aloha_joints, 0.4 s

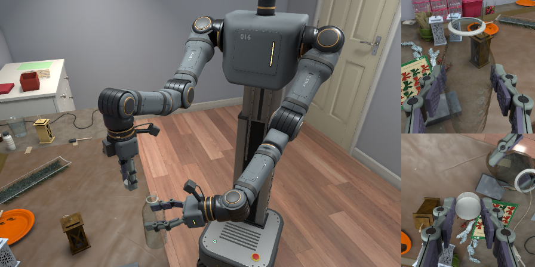R joints 55 -3 58 -2 -113 -147, 644 -190 305, 0 0 -100, 51 86 0, 30. L joints 38 -12 38 70 -58 -96, 656 -111 211, 33 -91 -26, -94 -35 0, 56. Torso joints 812. Camera 1093 231 807, -78 -36 -52, -42 91 0
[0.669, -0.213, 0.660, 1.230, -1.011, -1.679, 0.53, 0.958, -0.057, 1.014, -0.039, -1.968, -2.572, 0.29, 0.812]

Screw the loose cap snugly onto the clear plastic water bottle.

[0.668, -0.213, 0.661, 1.230, -1.011, -1.679, 0.50, 1.086, -0.181, 0.830, -0.094, -1.916, -2.760, 0.00, 0.812]
